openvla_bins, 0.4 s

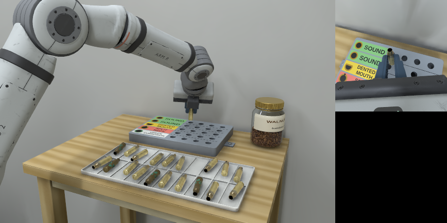R 73 -8 971, 1 50 87, 100 6 -4, 12. Camera 355, 0 -96 -29

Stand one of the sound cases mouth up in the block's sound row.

128 131 140 162 122 117 22
